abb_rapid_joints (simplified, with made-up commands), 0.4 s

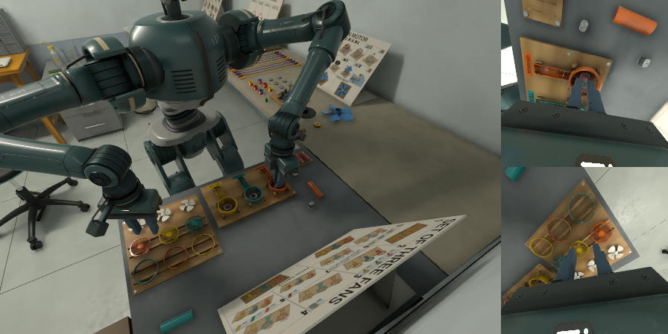R joints 112 84 -122 129 -95 80 -93, 325 -339 92, 0 0 -100, -67 -74 0, 32. L joints 108 13 -130 103 -77 52 155, 406 47 40, -1 -1 -100, 97 -25 -1, 11. Torso joints 380. Base. Camera 730 -356 592, -54 48 -69, 67 74 -2
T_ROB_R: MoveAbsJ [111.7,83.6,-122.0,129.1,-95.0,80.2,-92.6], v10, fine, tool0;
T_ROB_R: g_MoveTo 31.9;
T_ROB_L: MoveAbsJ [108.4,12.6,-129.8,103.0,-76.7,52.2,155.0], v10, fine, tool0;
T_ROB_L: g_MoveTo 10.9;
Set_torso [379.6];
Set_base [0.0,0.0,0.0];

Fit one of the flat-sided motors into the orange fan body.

T_ROB_L: MoveAbsJ [107.4,12.2,-130.3,102.5,-77.5,51.5,155.3], v30, fine, tool0;
T_ROB_L: g_MoveTo 0.4;
